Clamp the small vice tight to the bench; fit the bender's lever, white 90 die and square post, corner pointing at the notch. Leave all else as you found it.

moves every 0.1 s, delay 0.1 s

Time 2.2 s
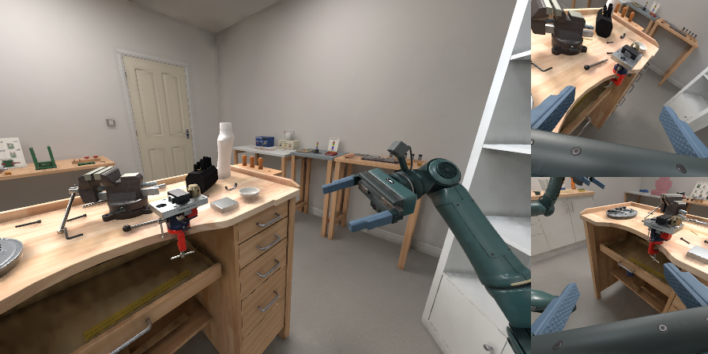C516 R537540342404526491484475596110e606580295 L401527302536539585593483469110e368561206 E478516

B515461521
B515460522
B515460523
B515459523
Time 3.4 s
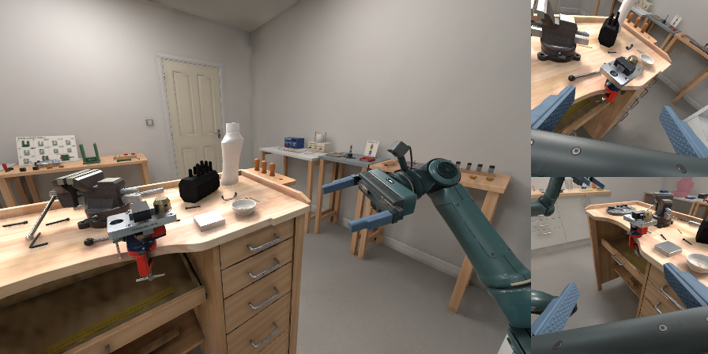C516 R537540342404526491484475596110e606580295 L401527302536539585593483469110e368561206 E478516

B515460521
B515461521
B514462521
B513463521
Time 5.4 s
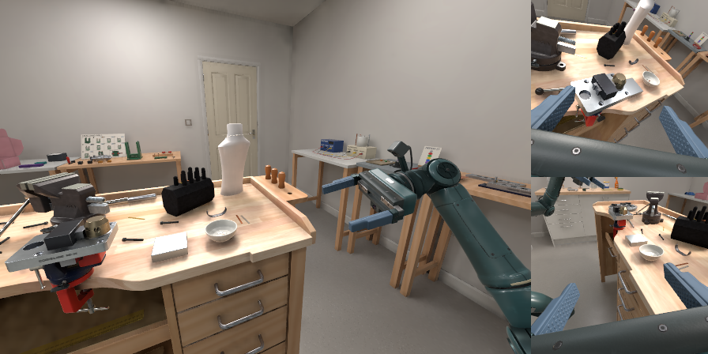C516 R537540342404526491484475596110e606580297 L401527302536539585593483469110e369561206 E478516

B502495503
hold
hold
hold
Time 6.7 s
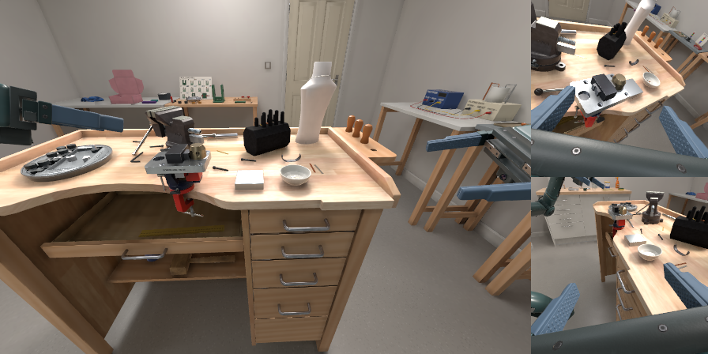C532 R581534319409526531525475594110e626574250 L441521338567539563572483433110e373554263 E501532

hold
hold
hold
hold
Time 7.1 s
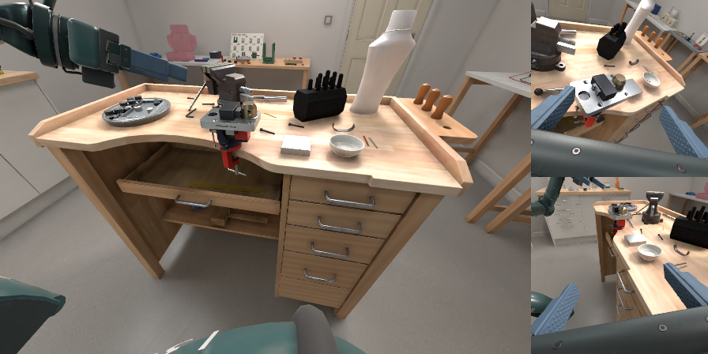C539 R596531305415526546541475588110e628571229 L461518348577539550560483422110e381552286 E511539

hold
hold
L500506499500501500500
L500510498501501499500
L500509498501501499500e493498488
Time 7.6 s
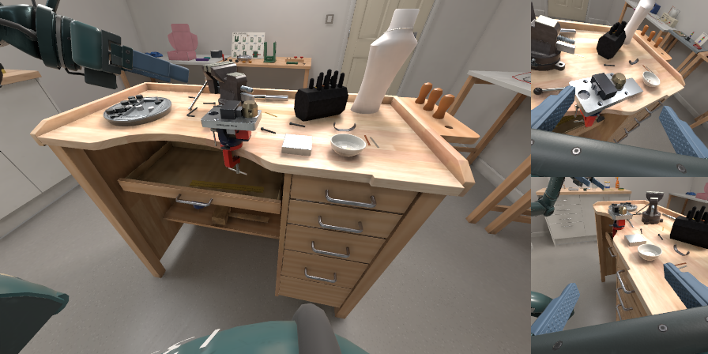C539 R596531304415526547541475588110e628571228 L461520348578539549559483421110e381552286 E512539

Le491490487
L500501499500501500460e492486489
L500509496501503499460e487487478
L501520492502506496460e483479464
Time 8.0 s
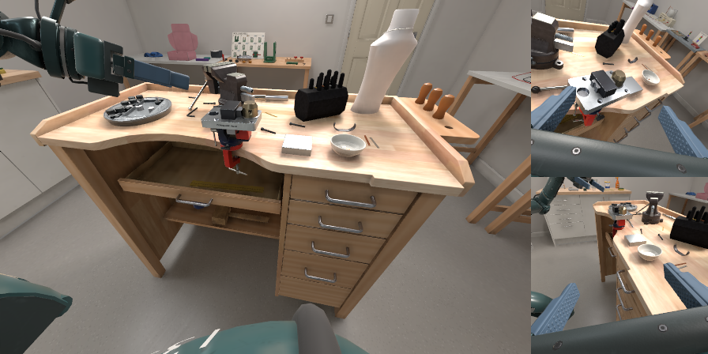C539 R596531304415526547541475588110e628571228 L461521347579538549558483420103e377549281 E512539

L504524487504510495460e480459452
L504522487504510495460e486446455
L501518490504508494460e494460469
L500518490504508493460
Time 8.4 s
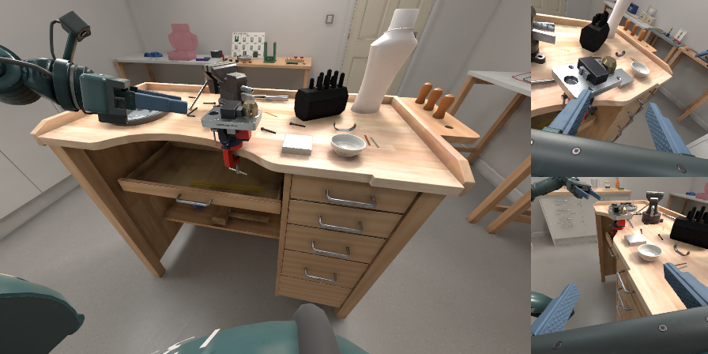C539 R596531304415526547541475588110e628571229 L462531342586531540546484413067e370535264 E512539

L501523484505511491460
L503528478507513489460
L503534478508512487460
L504537483507510486464
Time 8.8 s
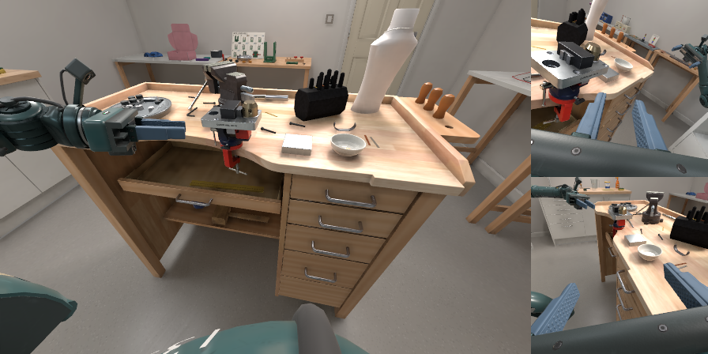C539 R596531304415526547541475588110e628571228 L462539336594518530532485407036e369530257 E512539

L505541489507507485500
L505544496507504484500
L505544504508498484500
L505543511508494485500
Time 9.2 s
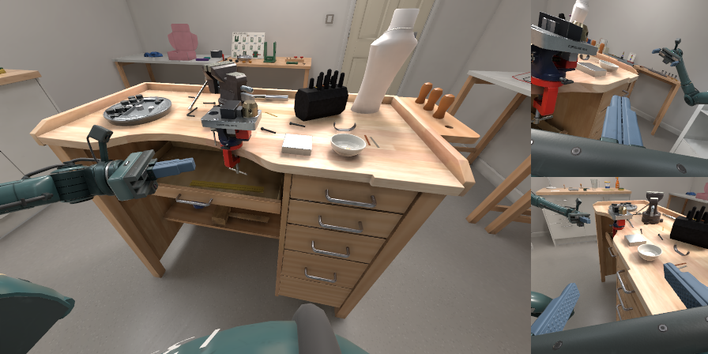C539 R596531304415526547541475588110e628571228 L464558331597491520520490402000e370536261 E512539

L504541516508489486500
L503538519507486487500
L502534520507483488500
L501530520507482490500
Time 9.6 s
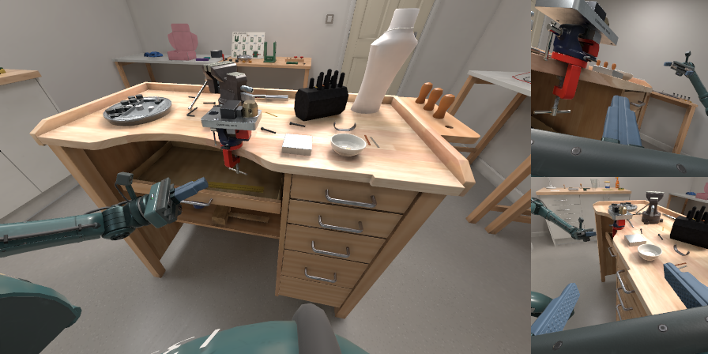C539 R596531304415526547541475588110e628571228 L466574338589469534534495406000e373550271 E512539

L501524517506484492500
L501516513505488494500e511529503
L502513511505490495500e511536493
L501514511504489496500e514547480
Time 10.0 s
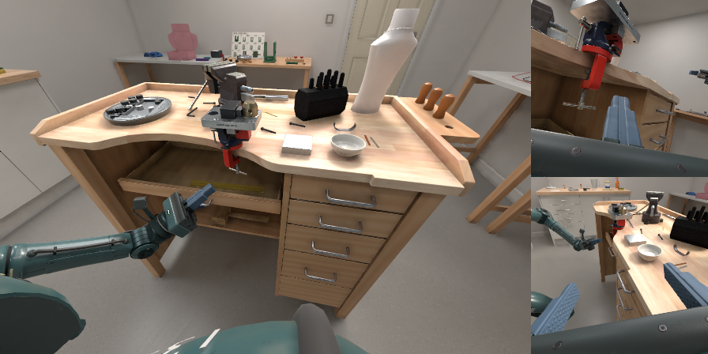C539 R596531304415526547541475588110e628571228 L466584344576456548552498415000e379564276 E512539

L499518514505486495500e524561471
L497522518506483494500e535565469
L497525520505484495500e539556478
L499524518504487496500e538541489
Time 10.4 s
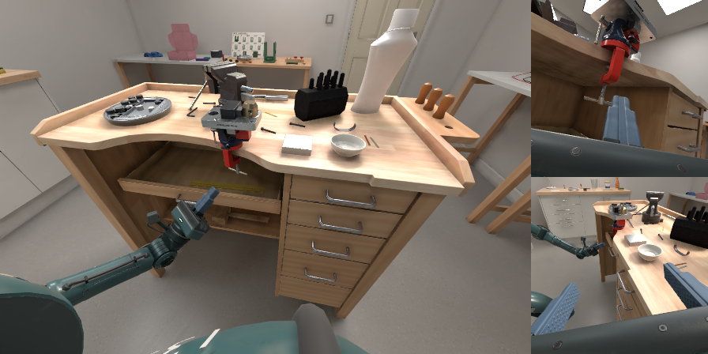C539 R596531304415526547541475588110e628571228 L466592351562447558568499427000e388587266 E512539

L500518514503492498500e528526497
L501512510502496499500e519515501
hold
L501502502
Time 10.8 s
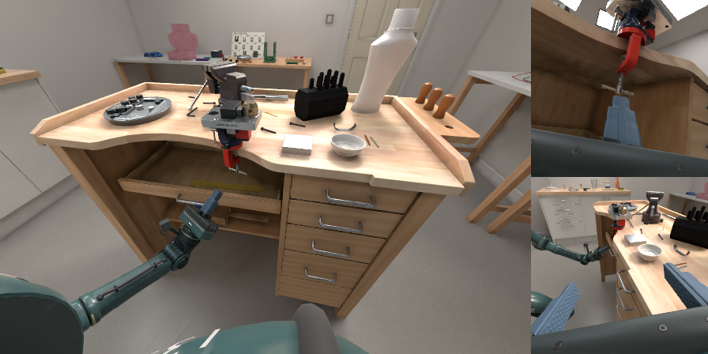C539 R596531304415526547541475588110e628571228 L467599356554443561575500434000e401600263 E512539

hold
hold
L507495505497501502500e501501499
L515490511495501504500e504503500
L522488517495501504500e512507503
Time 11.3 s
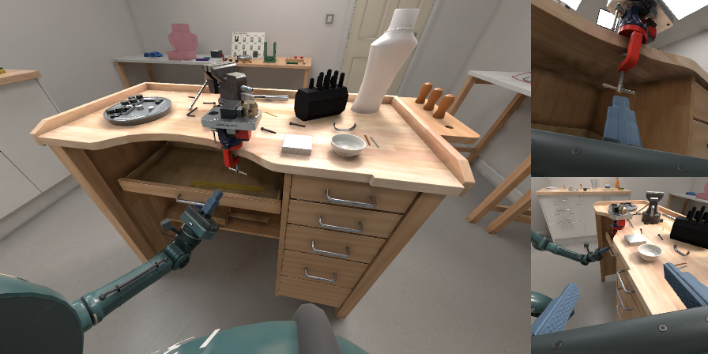C539 R596531304415526547541475588110e628571228 L468598357555444562575500433000e401600264 E512539

L524490519496501503500e519510507
L522490512501500499500e526514506
L520490504507500494500e532516504
L519491501509500492500e535516505
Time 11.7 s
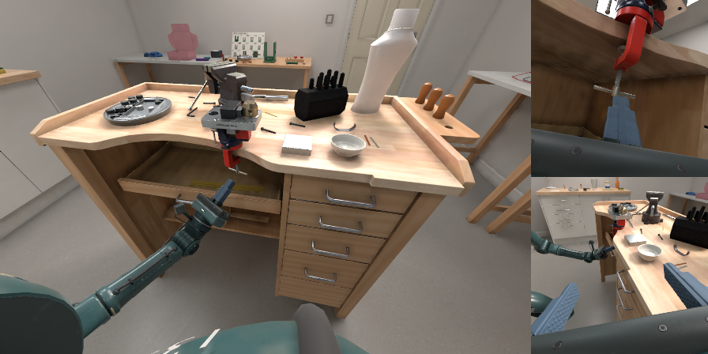C539 R596531304415526547541475588110e628571228 L477594363557448563574500433000e409604265 E512539

L518491504508500492500e535512508
L516494508505500495500e531508509
L514497513e527505510
L511500517e522502512
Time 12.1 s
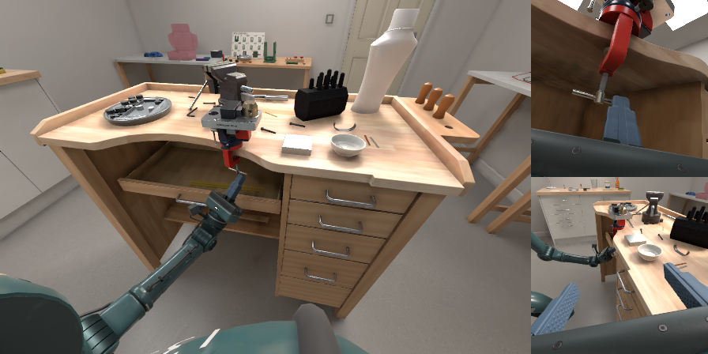C539 R596531304415526547541475588110e628571228 L484591364552436557574499433000e423609268 E512539

L506499520e516499516
L498499521e507495518
L490499519
L485500516
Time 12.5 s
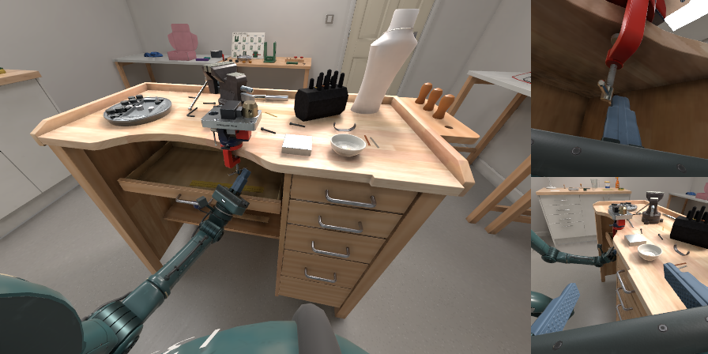C539 R596531304415526547541475588110e628571228 L487590373551436557574500432000e430609274 E512539

L482500513
L480499506
L479499498
L481499491
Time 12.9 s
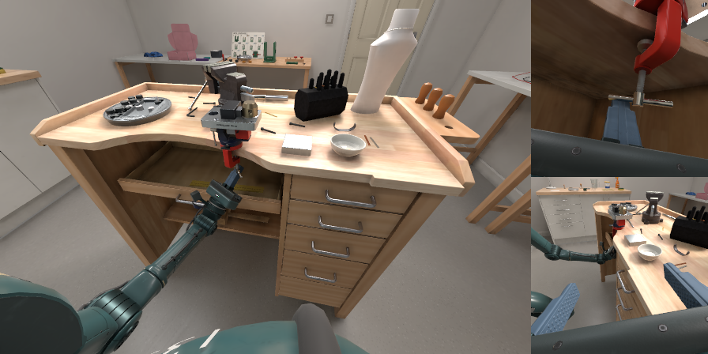C539 R596531304415526547541475588110e628571228 L480590377552436557574500432000e427607278 E512539

L484499486
L489499481
L495499479501500500500
L504500480
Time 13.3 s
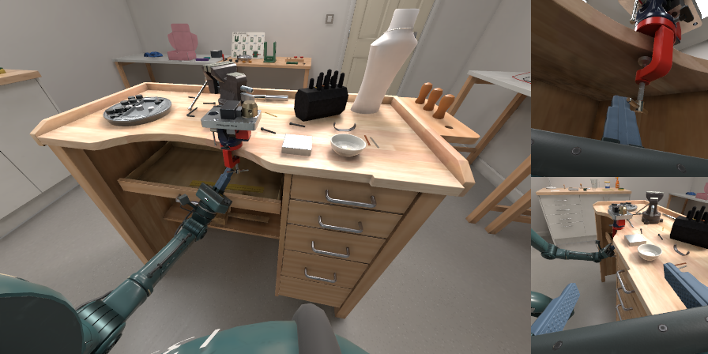C539 R596531304415526547541475588110e628571228 L474590372551436557574499433000e421608272 E512539

L511500482
L517500484
L519500488
L520500496e508503501
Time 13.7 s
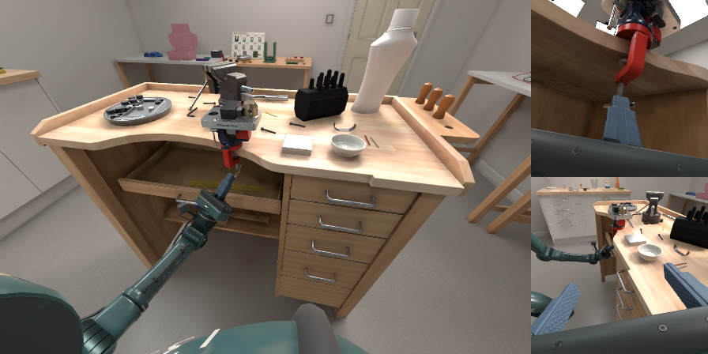C539 R596531304415526547541475588110e628571228 L477590365551436557574500433000e421610266 E512539

L520500504
L518499510
L516499515
L510498518
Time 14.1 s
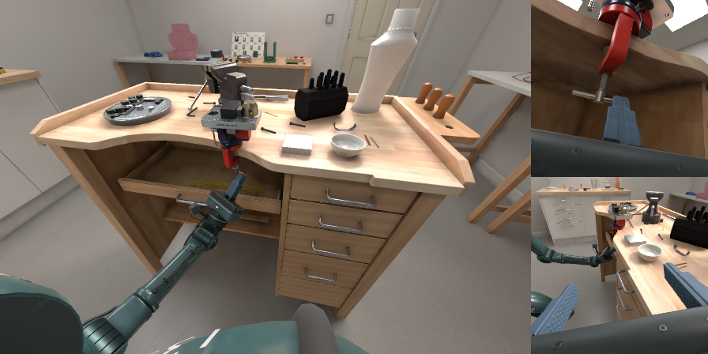C539 R596531304415526547541475588110e628571228 L485590365551436557574500433000e426611267 E512539

L504498521
L495499520
L488500518
L483501515
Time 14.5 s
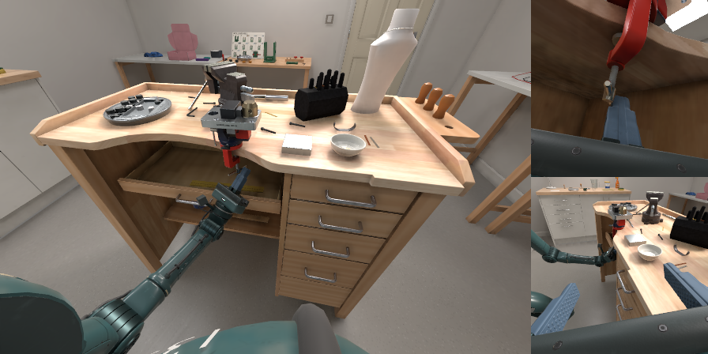C539 R596531304415526547541475588110e628571228 L487589373552435556574500432000e430609275 E512539

L480500511
L480499504499500501500
L480498499497500502500
L484498499493500505500
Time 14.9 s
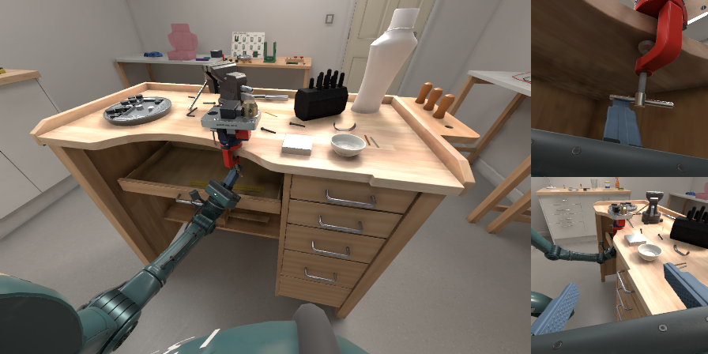C539 R596531304415526547541475588110e628571228 L479590377552436557574500432000e426607277 E512539

L488498502490500509500
L489499503487500512500
L489498503487500512500e463484494
L490497500489499509500e470485495
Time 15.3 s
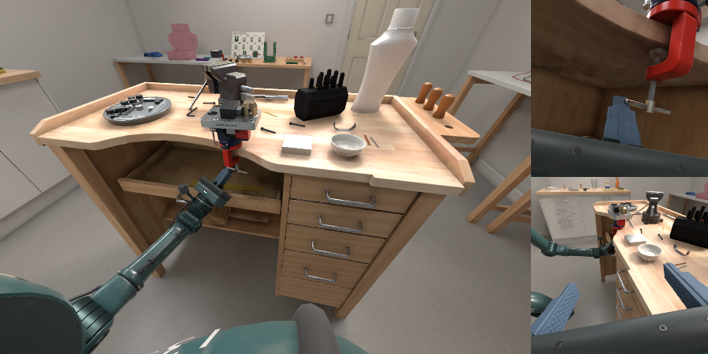C539 R596531304415526547541475588110e628571228 L474590378559452564574500432000e415604273 E512539

L492496497493499505500
L495496493497500502500
L502501490
L506501490
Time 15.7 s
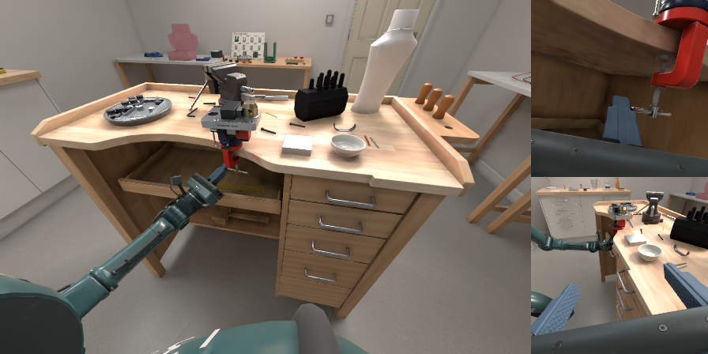C539 R596531304415526547541475588110e628571228 L472589377563465569574500433000e405600271 E512539

L507501487
L508501484
L510501482
L512501481
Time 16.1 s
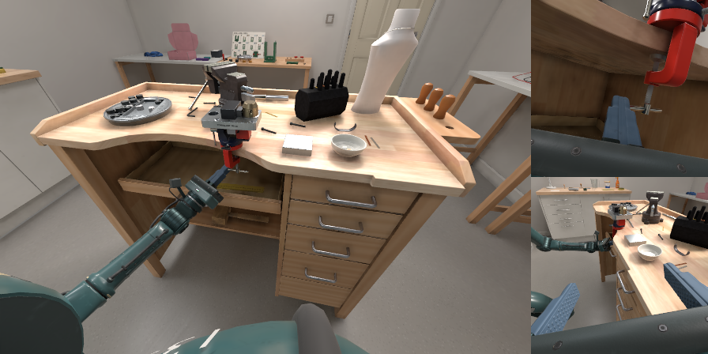C539 R596531304415526547541475588110e628571228 L472590374562466571575499434000e405601268 E512539

L513501480
L514501479
L515501478
L518501477
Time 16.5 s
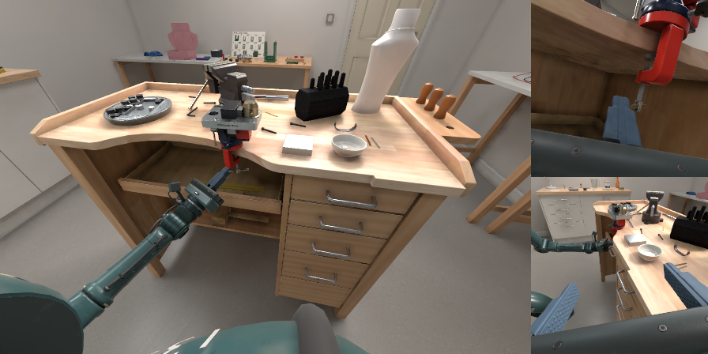C539 R596531304415526547541475588110e629571228 L473590371561466572576498435000e406603264 E512539

L521501475
L522500475
L523500476
hold
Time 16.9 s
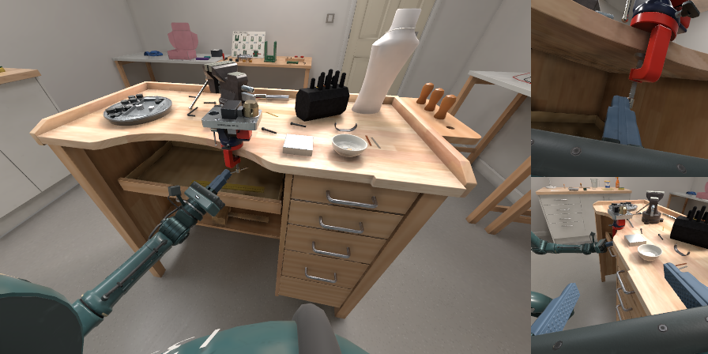C539 R596531304415526547541475588110e629571228 L474590367559466573577498436000e407604260 E512539

L522500480502506501500
hold
hold
hold
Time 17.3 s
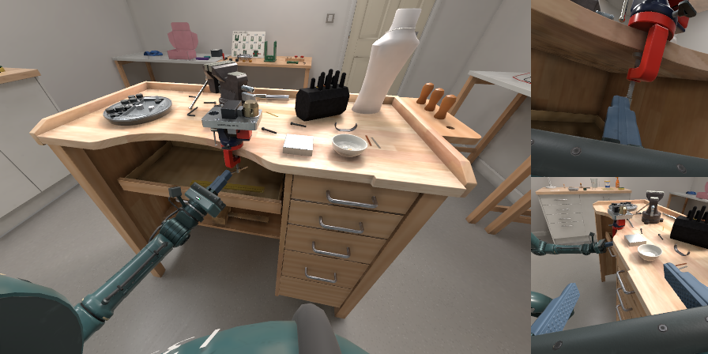C539 R596531304415526547541475588110e629571228 L474590367558467574578497438000e408605259 E512539

L519500482
L517500485
L512500489
L506500494
L498500495
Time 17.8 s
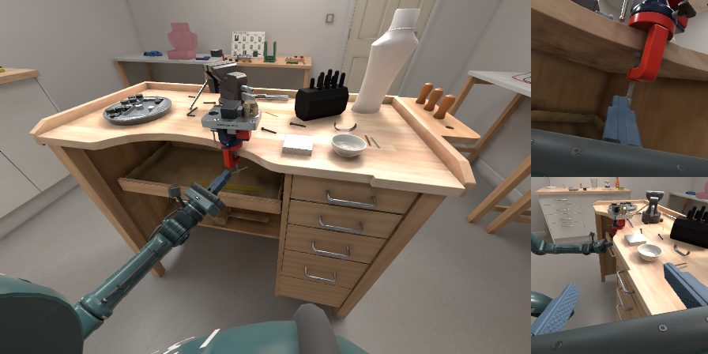C539 R596531304415526547541475588110e629571228 L474590367559466573577498436000e407604260 E512539

L490500494
L484499484500505502500
L480498472498506503500e465477484
L481497467496508506500
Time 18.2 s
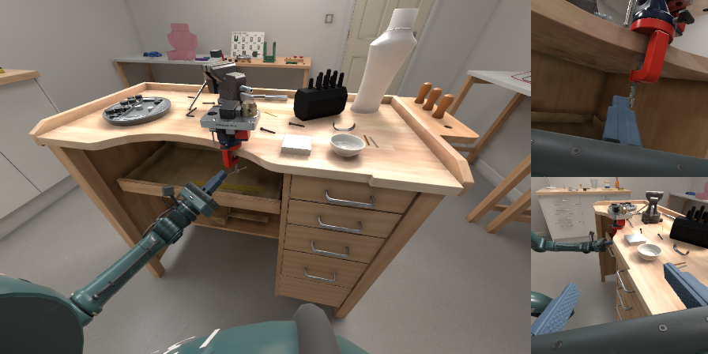C539 R596531304415526547541475588110e628571228 L469589365563467570574499433000e401601260 E512539

L485498464493511509500
L488501462491514511500
L489506463490515513500
L489513466490516515500
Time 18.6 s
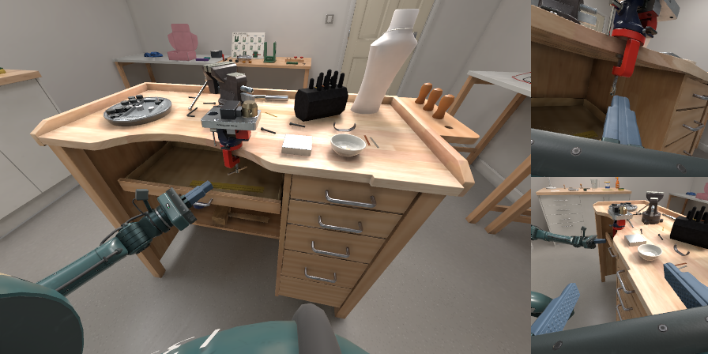C539 R596531304415526547541475588110e628571228 L462589351576481563564500423000e383583254 E512539

L490519471490517515500
L491524480492516514500
L491526490494513513500
L493521499496509510500
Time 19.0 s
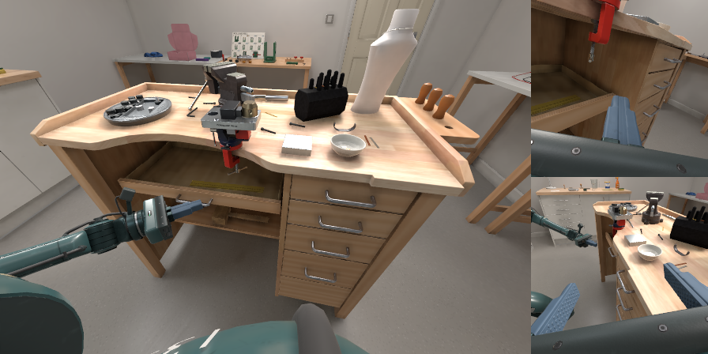C539 R596531304415526547541475588110e628571228 L458596339589506544544500410000e372559258 E512539

L496515503497506507500
L499508503
hold
hold
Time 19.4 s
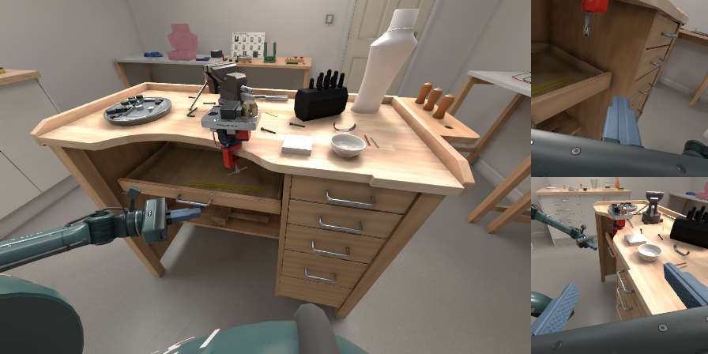C539 R596531304415526547541475588110e628571228 L456602339592517535536500407000e372557262 E512539

hold
R500499500 L500499500
R500496500e500496500 L500495500e500494502
R500491500e500491500 L500490500e500489502
R500485500e500485500 L500485500e500485501
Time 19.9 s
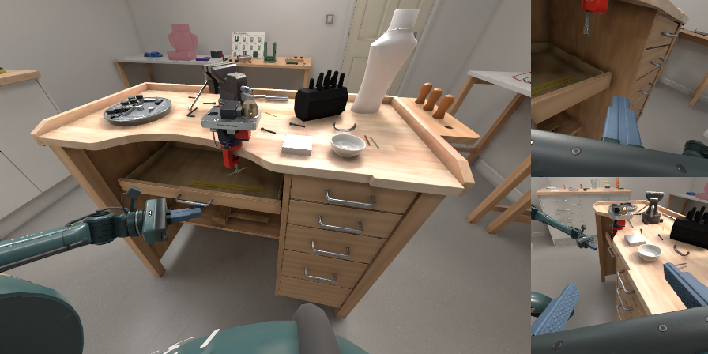C539 R596531304415526547541475588110e628571228 L456602339592517535536500407000e372557262 E512539

R500481500e500481500 L500481500e500481500
R500477500e500477500 L500477500e500477501
R500474500e501474501 L500474500e499474501
R500474500e501475501 L500474500e499475501
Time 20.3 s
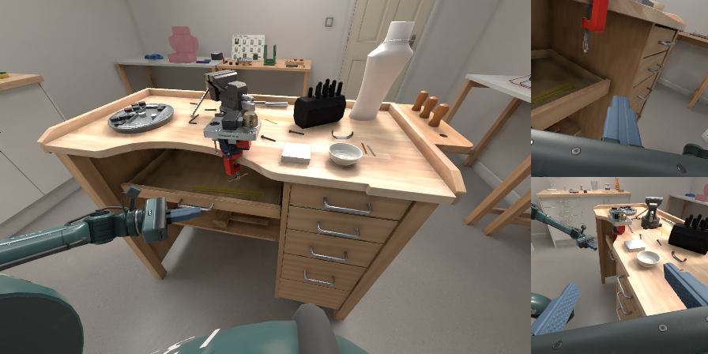C539 R596530304415526547541475588110e629571229 L456602339592517535536500407000e372556262 E512539

R500477500e500478500 L500477500e500478500
R500477500e500478500 L500478500e500478500
R500477500e500478500 L500477500e500477500
R500479500e500479500 L500479500e500479500
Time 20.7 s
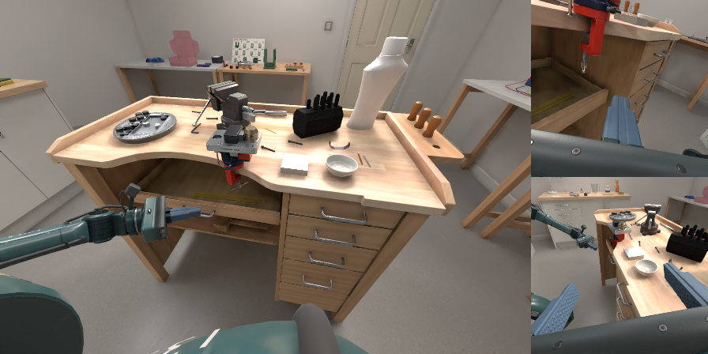C539 R596529304415526547541475588110e629570229 L456601339592517535536500407000e372556263 E512539

R500481500e500480500 L500480500e500480500
R500481500e500481500 L500482500e500481500
R500480500e500480500 L500480500e500480500
R500479500e500479500 L500479500e500479500
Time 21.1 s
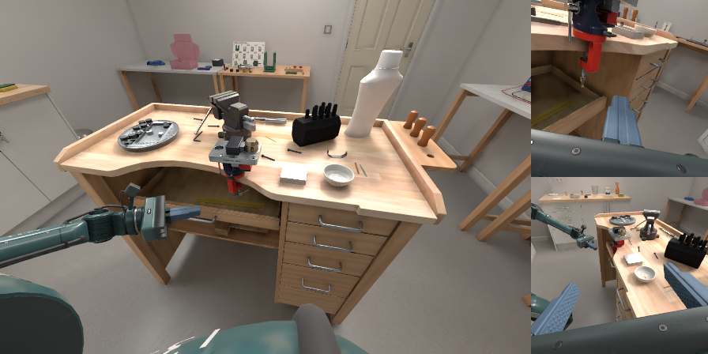C539 R596529304415526547541475588110e629569229 L456601339592517535536500407000e372554263 E512539

R500479500e500479500 L500479500e500479500
R500480500e500480500 L500480500e500480500
R500481500e500481500 L500481500e500482500
R500481500e500481500 L500481500e500482500
